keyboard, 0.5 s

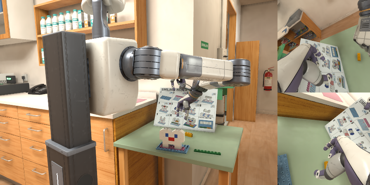R 242 303 1161, -18 98 -7, -35 0 94, 44, tips 15 6 124, 15 87 125, 6 44 74, -10 41 65, -21 39 60. L 259 165 1342, 0 100 0, -98 0 19, 28, tips 16 -17 124, 15 -77 125, 6 -43 74, -10 -40 66, -21 -40 59. Base. Camera 447, 0 14 99, 100 3 0

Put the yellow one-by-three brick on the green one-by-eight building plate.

R> d46 f74 w45 i1 q19 l2
